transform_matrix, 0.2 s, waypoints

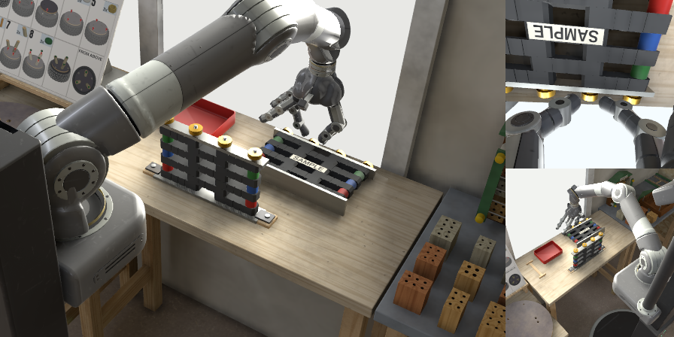R 774 -68 896, 4 1 -100, -6 100 0, 25, tips 0 -25 176, 30 120 161, 0 23 178, -30 124 158. Base. Camera -554 -716 1975, 66 40 -63, 56 -83 6
matrix: -0.997 -0.061 0.040 0.774 -0.061 0.998 0.007 -0.068 -0.040 0.005 -0.999 0.896; gripper: 0.025; thumb: 0.000 -0.025 0.176; index: 0.030 0.120 0.161; middle: 0.000 0.023 0.178; ring: -0.030 0.124 0.158
base: 0.000 0.000 0.000

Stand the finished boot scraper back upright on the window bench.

matrix: -0.997 -0.069 0.023 0.780 -0.069 0.997 0.025 -0.067 -0.025 0.024 -0.999 0.890; gripper: 0.039; thumb: 0.000 -0.032 0.175; index: 0.030 0.125 0.157; middle: 0.000 0.030 0.178; ring: -0.030 0.125 0.157
